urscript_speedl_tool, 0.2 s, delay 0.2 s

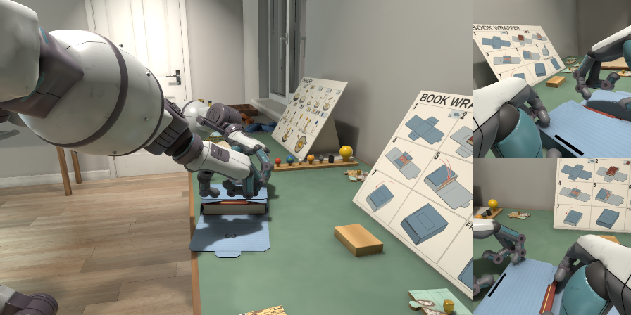R -21 293 688, 2 88 47, 100 2 -7, 33, tips 23 21 140, 23 94 140, 9 54 93. L 21 317 799, -6 85 -51, -80 26 54, 26, tips 24 -26 133, 25 -89 134, 8 -54 93. Base. Camera 1145, -1 28 96, 100 3 0

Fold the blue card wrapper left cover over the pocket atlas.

speedl(in_tool([-0.103, 0.012, -0.101, 0.09, -0.33, -0.45]), a=5) # right
rq_move(200) # right
set_thumb([-0.001, 0.014, -0.004]) # right
set_index([-0.006, 0.011, 0.018]) # right
set_middle([0.000, -0.001, -0.015]) # right
speedl(in_tool([-0.005, 0.004, 0.008, -0.03, 0.01, 0.00]), a=5) # left
rq_move(192) # left
set_thumb([0.000, 0.000, 0.000]) # left
set_index([-0.004, -0.006, 0.001]) # left
set_middle([0.000, 0.000, 0.000]) # left
set_base([0.000, 0.000, 0.00])
